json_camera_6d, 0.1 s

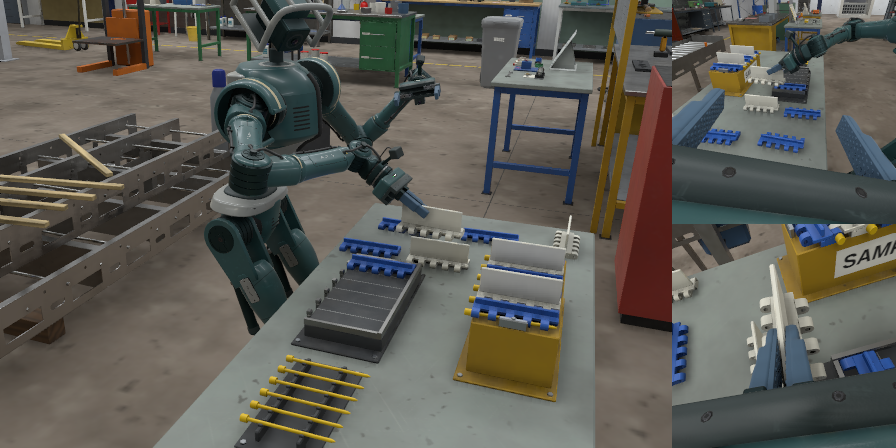R 208 -30 1558, 76 63 -14, -43 33 -84, 6. L 242 -377 1985, -16 47 -87, -96 12 25, 110. Base. Camera 709, 2 -93 -37
{"right": {"position": [0.208, -0.030, 1.558], "rotation": [0.486, -0.697, -0.528, -0.431, 0.335, -0.838], "gripper": 0.006}, "left": {"position": [0.242, -0.377, 1.985], "rotation": [-0.222, -0.875, -0.431, -0.961, 0.123, 0.246], "gripper": 0.110}, "base": [0.000, 0.000, 0.000]}

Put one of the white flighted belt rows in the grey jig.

{"right": {"position": [0.162, -0.017, 1.529], "rotation": [0.490, -0.710, -0.505, -0.391, 0.339, -0.856], "gripper": 0.000}, "left": {"position": [0.241, -0.377, 1.985], "rotation": [-0.222, -0.874, -0.431, -0.961, 0.123, 0.246], "gripper": 0.110}, "base": [0.000, 0.000, 0.000]}
